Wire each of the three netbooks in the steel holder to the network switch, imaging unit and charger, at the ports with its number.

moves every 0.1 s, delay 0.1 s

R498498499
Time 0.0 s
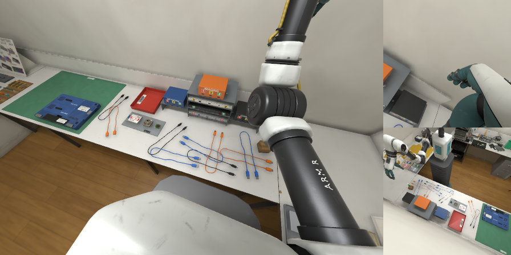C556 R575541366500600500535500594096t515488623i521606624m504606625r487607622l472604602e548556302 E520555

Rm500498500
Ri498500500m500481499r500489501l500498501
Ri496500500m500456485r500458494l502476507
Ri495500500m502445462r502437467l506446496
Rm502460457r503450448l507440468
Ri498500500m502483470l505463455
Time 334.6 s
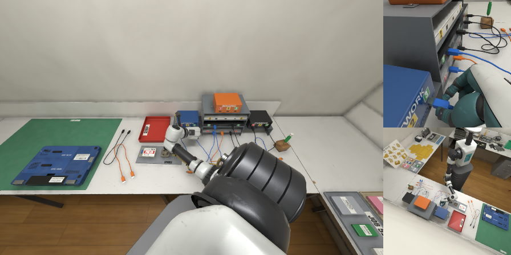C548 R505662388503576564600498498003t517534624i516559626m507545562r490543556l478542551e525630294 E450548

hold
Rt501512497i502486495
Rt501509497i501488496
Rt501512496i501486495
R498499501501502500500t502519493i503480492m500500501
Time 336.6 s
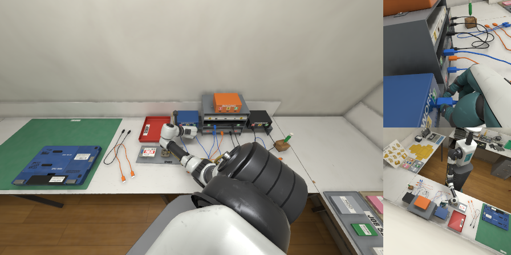C548 R504662392517569570598497479000t513541622i515564625m507545562r490543556l478542551e515628300 E450548

R504497500494488501500t508522491i508464483
R503498498496492501500t507523490i507467484
R500498496i506469485
Ri506471486
R499498497t505525489i506472486
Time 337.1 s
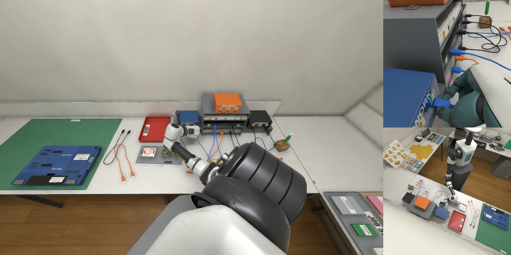C548 R505662390505575566600498494001t517535624i516559625m507545562r490543556l478542551e523629296 E450548

Rt504524490
Ri506472487
Rt503518493i504479491
R499498499t501506498i501493498
R499498500t500499500i500501500
Rt500497500i499503500
Rt500495500i499504500
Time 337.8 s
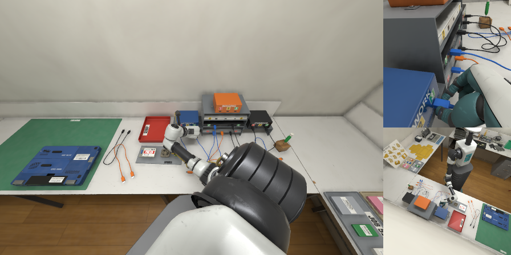C548 R504662390506575566600498494004t517534624i516561626m507545562r490543556l478542551e523629296 E450548

R500495497t499490500i499508500m500499505r500498503l500499501
R500492494t498493500m500499504r500499503l501498505
R499487489i499503500m500499507r500498506l500499504
R498482484m499499507r500499503l500499503
R498475482t499500500i500499500m499500503r500500502l500500502
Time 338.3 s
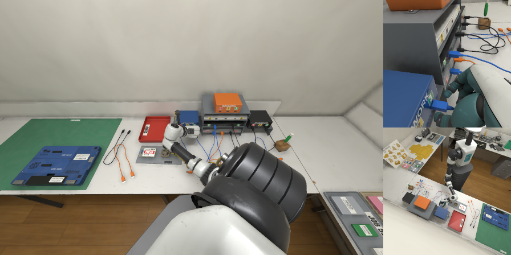C548 R504658387506575566600498494016t516525624i515569626m507543569r490541561l478540555e524630294 E450548

R498469482m500500502r500500502
R498468483m500500502l501500502
R499472485m500500502r500500502
R499482491m500500502r500500502l500500502
Rm500501502r500500502l500500502
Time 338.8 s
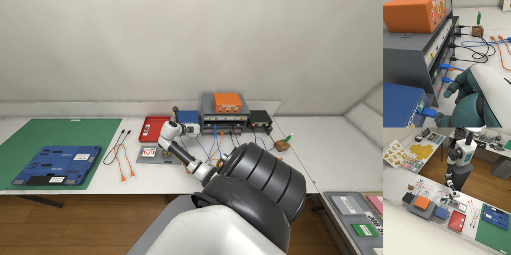C548 R504645379505575566600498494016t515525624i515569626m506543572r490541564l479540558e525631291 E450548

R499498499
Rr500499501
Rr500499501 B500500499
B497497490
B492492473
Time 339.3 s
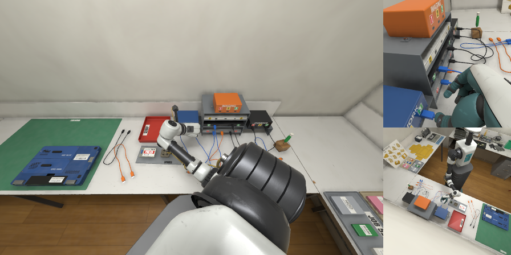C548 R504644379506575566600498494016t515525624i515568626m506544574r490540566l478539560e525631291 E450548

B486487454
B482484441
B481482437
B482483439
B485486450
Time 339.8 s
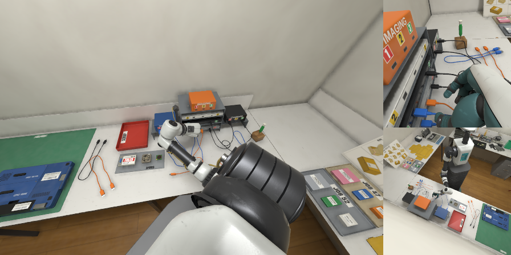C548 R504644379506575566600498494016t515525624i515568626m506544574r490540566l478539560e522631291 E450548

B490491465
B496495484
B499495486
B500488473
B499480454
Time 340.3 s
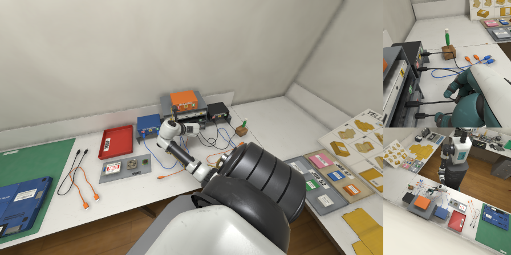C548 R503644379506575566600498494016t515525624i515568626m506544574r490540566l478539560e524631292 E450548

R505500502 B498473441
B497471437
B497472439
B498478451
B498486468
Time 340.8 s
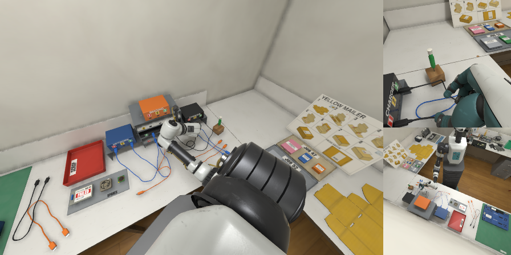C549 R504644379505575566600498494016t515525624i515568626m506544574r490540566l478539560e522631290 E450548

hold
hold
hold
hold
hold
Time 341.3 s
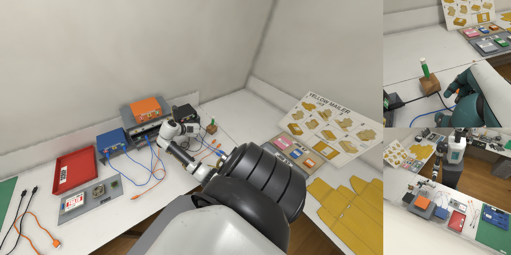C548 R504643379506575566600498494016t515525624i515568626m506544574r490540566l478539560e525631291 E450548

hold
hold
hold
hold
R499501500498498499500
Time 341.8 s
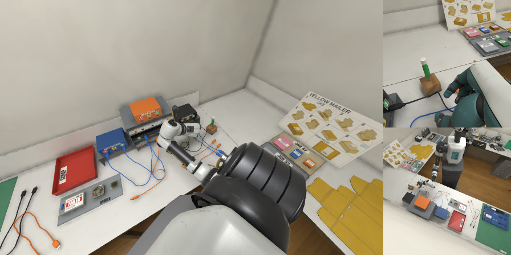C548 R504644379506575566600498494016t515525624i515568626m506544574r490540566l478539560e525631291 E450548

R501504502495495498500
R502507503491491497500
R502509504488488496500
R501510506487485495500
R500508507488484496500
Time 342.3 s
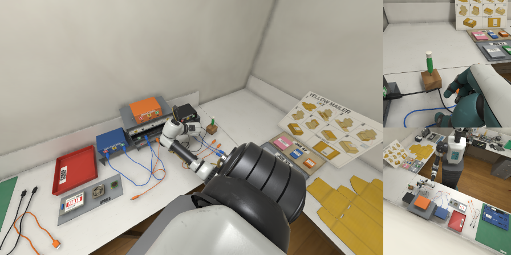C548 R504648381501583556599493508016t515525624i515568626m506544574r490540566l478539560e527631292 E450548

R500506507490484496500
R499504508491483497500
R499504507491483497500
R499503507492482497500
R498502507492482497500
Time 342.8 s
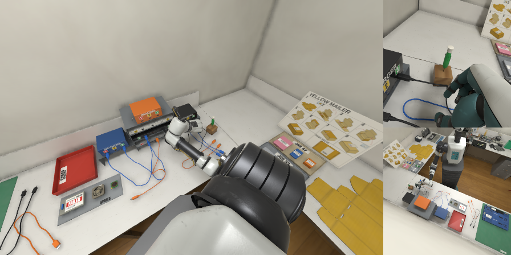C548 R504652384492592539592491539016t515525624i515568626m506544574r490540566l478539560e534629296 E450548

R498501507492482497500
R498501506493482497500
R497501505493482497500
R496500505493482496500
R497499505494482496500
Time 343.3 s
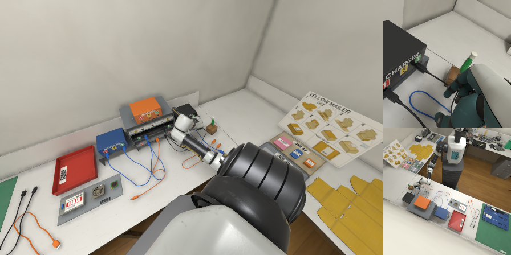C548 R503654387488597523574494567016t515525624i515568626m506544574r490540566l478539560e542626300 E450548

R497500504494482497500
R497500503494482497500
R497499502494482496500
R497499502494482496500
R497500501493482496500
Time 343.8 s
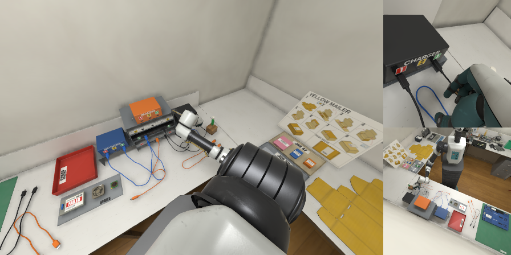C548 R501654389490599506546499589016t515525624i515568626m506544574r490540566l478539560e550621305 E450548

R498500501493482496500
R498500501494482497500
R498500500494481497500
R499500499494481497500
R499500499494482497500
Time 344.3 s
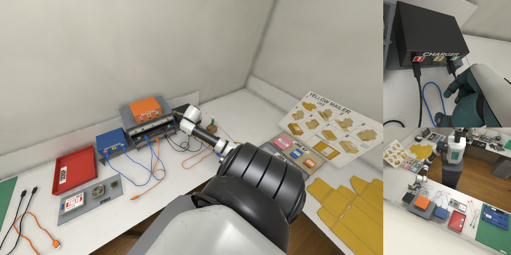C548 R501655389496600494518507598016t515525624i515568626m506544574r490540566l478539560e554616309 E450548

R500501499494482497500
R500501499493482497500
R501501499493482497500
R501501499494482497500
R502501498494481498500
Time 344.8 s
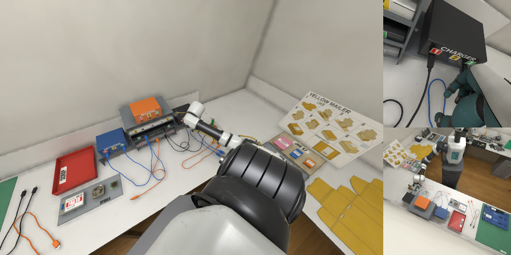C548 R502657388505598482486519597016t515525624i515568626m506544574r490540566l478539560e558611314 E450548

R502501498494481498500
R504501498494482499500
R504501497494482499500
R505502496494481499500
R505502497494481500500
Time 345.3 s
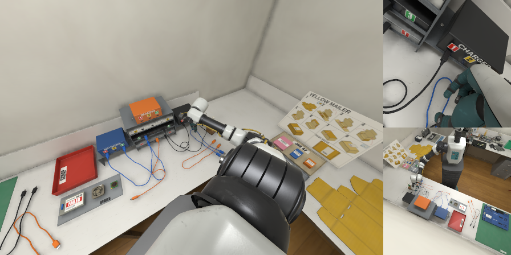C548 R504658387515596475456529585016t515525624i515568626m506544574r490540566l478539560e561605318 E450548

R506502497494481501500
R507501496494481501500
R508502495494481501500
R508502495495481501500
R509502495495481502500
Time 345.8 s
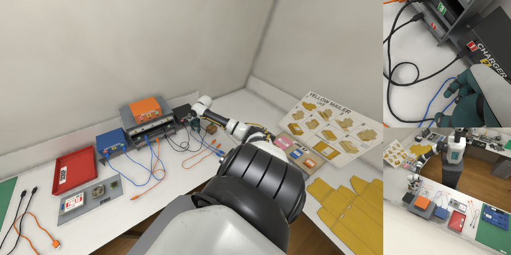C548 R508660385523593471431536562016t515525624i515568626m506544574r490540566l478539560e563600321 E450548

R510502494496481502500
R510501494496481503500
R510502493496483503500
R506500496498489502500
hold
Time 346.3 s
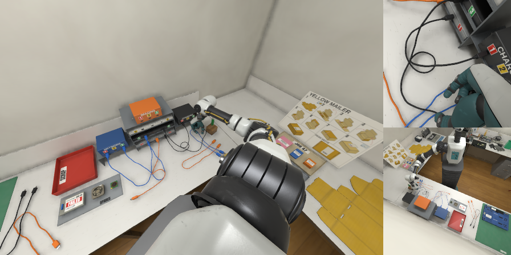C548 R513661383528592473413536534016t515525624i515568626m506544574r490540566l478539560e565596323 E450548

R500498498500499500500
hold
hold
R504500497499493501500
R509501494497485503500
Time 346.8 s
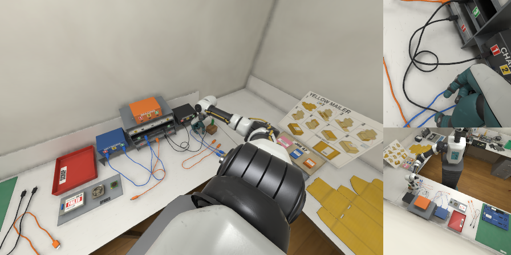C548 R514662382528592474412536532016t515525624i515568626m506544574r490540566l478539560e565596323 E450548

R512502492497481503500
R513502492497481504500
R513502491497481504500
R514501491497481504500
R514500490498481504500
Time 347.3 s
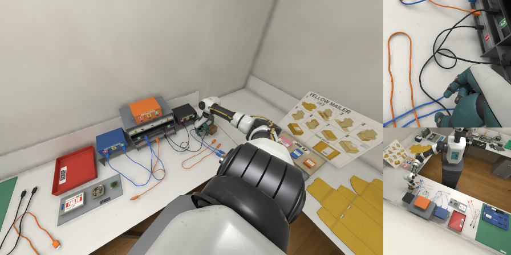C548 R520663379530593479405531499016t515525624i515568626m506544574r490540566l478539560e566593324 E450548

R514500490498481504500
R514501490497481505500
R515501490497481505500
R515500490497481505500
R515500489498481505500
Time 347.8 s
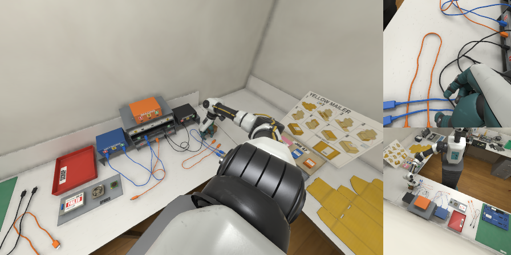C548 R528665374528595485410521463016t515525624i515568626m506544574r490540566l478539560e568591325 E450548

R516500488497481505500
R516500488497481505500
R516500489497482505500
R517500489497482506500
R517501488496482506500
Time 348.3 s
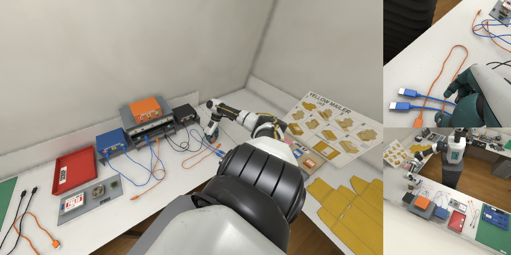C548 R537666369523597489425510434016t515525624i515568626m506544574r490540566l478539560e570589324 E450548

R517502488496482505500
R515503489496485504500
R512504491497488504500
R508506493498492503500
R505506495499494502500
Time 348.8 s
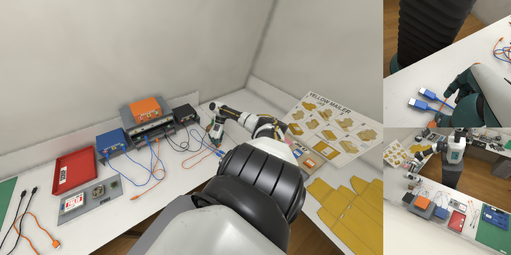C548 R543668365518598489442501418016t515525624i515568626m506544574r490540566l478539560e570590324 E450548

R502504496
R501500498
hold
hold
R504507496500499499500t500504500i500496500
R509516493500497499500t500507499i501492498m500500499r500500499l501500499
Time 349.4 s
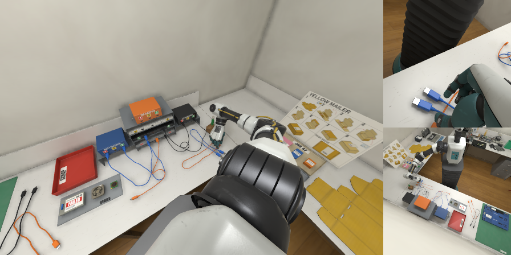C548 R544670364517598489445500416016t515525624i515568626m506544574r490540566l478539560e569592323 E450548

R511521490500496500500t500503500i500497500m499500500r500501500l501500500
R510520490500496500500t500507498i501492498m500500499r500500499l500500499
R508516492t500498500i500502500m500500501r500500501l500500501
R505511495t500498501
R502506498i499504501
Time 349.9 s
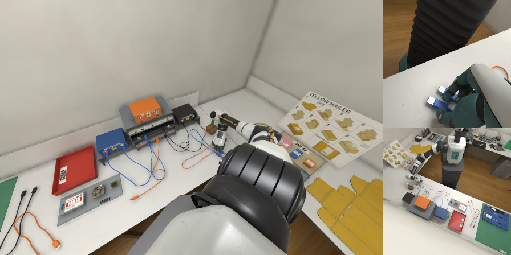C548 R549680360518598489450499414005t515532623i516560624m506543574r490540566l479540559e567598320 E450548

R499505498
R498502500
R498500500
R496498501
R496498501
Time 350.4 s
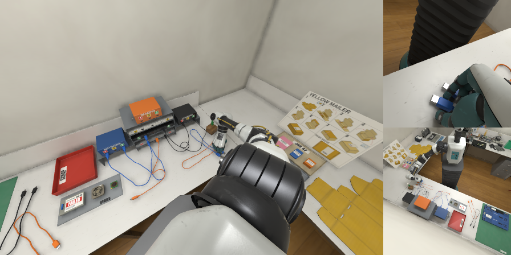C548 R550683360518598489450500414010t515529625i515564625m506544575r490540566l479539560e565601319 E450548

R497499500
hold
R499499499
hold
hold
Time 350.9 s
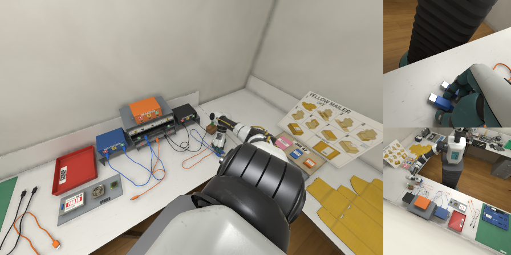C548 R549683361518598489450500414010t515529625i515564625m506544575r490540566l479539560e564601320 E450548

hold
Rt499507500i500496500
hold
Rt500507499i501495500
R499499498t500507499i501495500
Rt500505499i500496499m500500499r500500499l500500499
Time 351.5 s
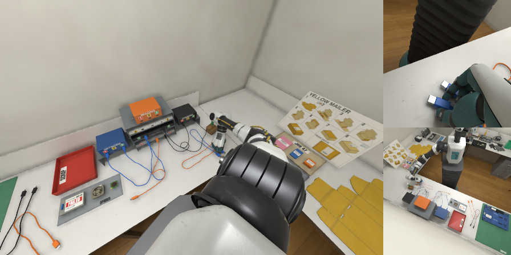C548 R549683361518598490450500414004t515534625i516561626m506544575r490540566l479539560e564601320 E450548

Rt500510497i501491497m500500497r500500497l500500498
Rt501515495i502487495l501500497
Rt501516495i502487495m500500497r500500497
R499497498t501516495i502486495m500500497r500500497l501500497
R499495498m500500497r500500497
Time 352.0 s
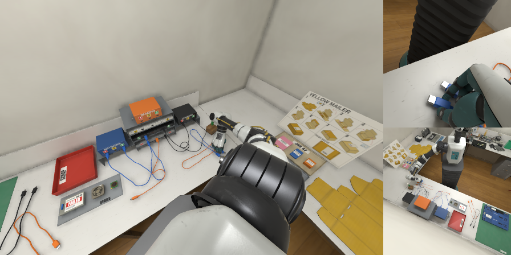C548 R549683361518598489450500414002t515535625i516560625m506544572r490540563l479540557e564601320 E450548

R499494499t501514496i502488496m500500497r500500497l500500498
R499495499t501509497i501492498m500500497r500500497l500500498
Rt501508498i501494498m500500497l500500498
Ri501493498m500500497r500501498l500501498
Rt501507498
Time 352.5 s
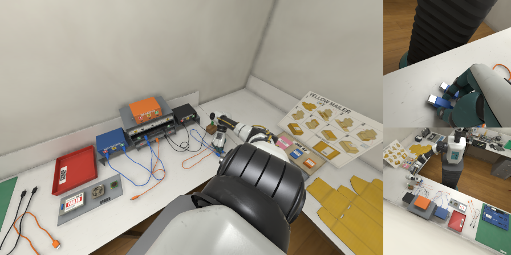C548 R549682360518598489450500414002t515535625i515560626m506544567r490540559l479540554e565600320 E450548

R502496501t501511496i502489496r499502499l500501499
R506493503t501513496i502487496m500501498l500501499
R513488506501500499500r500501499
R521483510502500498500r500501499l500501499
R526480514503500497500t501513496m500500499
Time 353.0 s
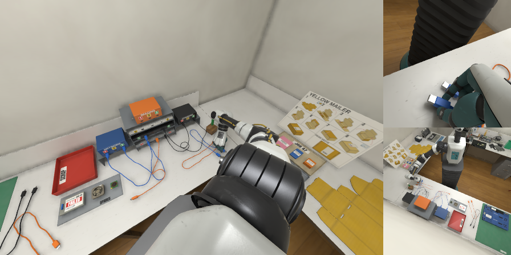C548 R552680362518598490450500414002t515535625i516560625m507545564r490542557l478541552e566598320 E450548

R528478516503500497500
R528478516504500497500
R528478516504500497500
R528479517504500496500
R527479517504500496500
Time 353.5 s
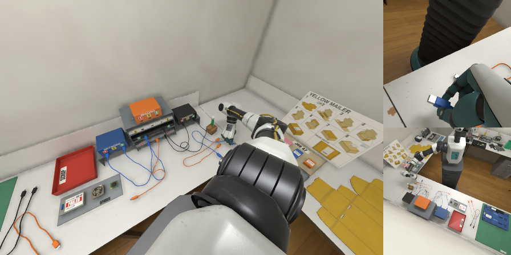C548 R567669372523597496450508414002t515535625i516560626m507545563r490542557l478542551e570588325 E450548

R524480515504500497500
R520482512504500498500
R515486508504500498500
R510489505503500498500
R506492502
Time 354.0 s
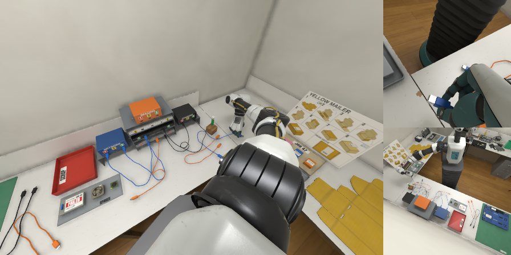C548 R578662379527596502450516415002t515535625i516560626m507545563r490542557l478542551e570584327 E450548

R502495499
hold
hold
hold
hold
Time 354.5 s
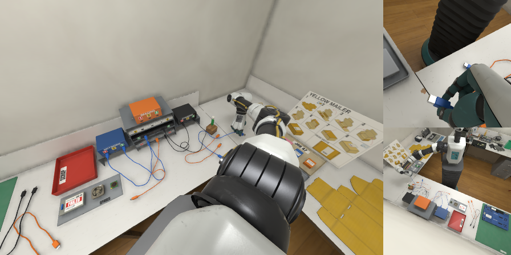C548 R580661380528596503450517415002t515535625i516560626m507545563r490542557l478542551e570583328 E450548

R498496496
hold
R498497496
hold
hold
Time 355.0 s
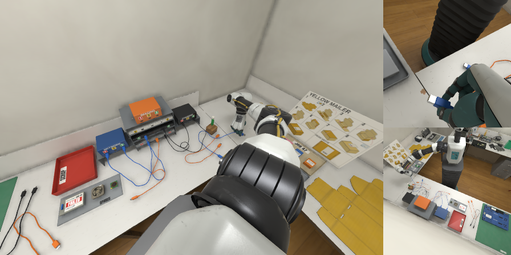C548 R580661380528596503450517415002t515535625i516560626m507545563r490542557l478542551e571582327 E450548

hold
hold
hold
R498500494500502501500
R497504489499506502500
R496510483498510503500t502512496r500501499
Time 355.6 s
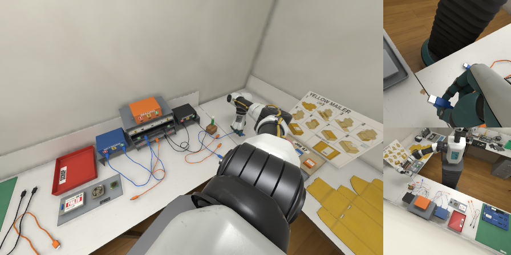C548 R579661379528596502450517415002t515535625i516560626m507545563r490542557l478542551e571582327 E450548

R494515479497513503500
R493517477496515504500
R491518477496515504500
R490518478497515504500
R489519480497515504500
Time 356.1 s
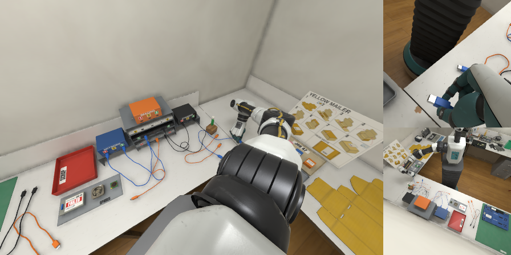C548 R576670370522597491431509428002t515535625i516560626m507545563r490543556l478542551e573583325 E450548

R488519482497516504500
R486519484498515504500
R489515488499512503500t502511497i502489496
R492510491499508502500
R494505494500506501500t501511497
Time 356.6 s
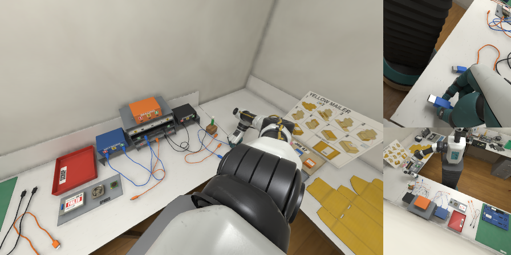C548 R571680362512598483415501447003t516535625i516560625m507545563r490543556l478542551e574588321 E450548

R495502496500504500500
R497500497
hold
hold
hold
Rt501506498i501495498
